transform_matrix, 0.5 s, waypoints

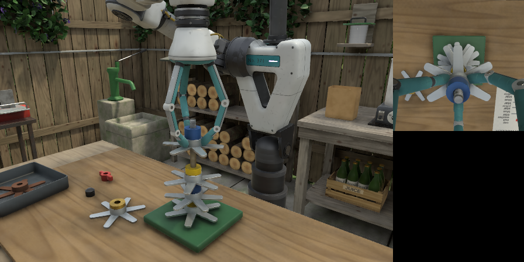R 500 123 194, 0 -1 -100, 42 91 0, 28, tips 0 -21 198, 18 10 198, -18 10 198. Base. Camera 873 512 376, -67 -68 -29, -71 70 -1
matrix: -0.905 0.424 0.001 0.500 0.424 0.905 -0.006 0.123 -0.004 -0.004 -1.000 0.194; gripper: 0.028; thumb: 0.000 -0.021 0.198; index: 0.018 0.010 0.198; middle: -0.018 0.010 0.198
base: 0.000 0.000 0.000

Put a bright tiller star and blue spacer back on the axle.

matrix: -0.905 0.425 0.001 0.500 0.425 0.905 -0.004 0.124 -0.002 -0.003 -1.000 0.152; gripper: 0.014; thumb: 0.000 -0.003 0.192; index: -0.005 -0.006 0.188; middle: 0.006 -0.004 0.188
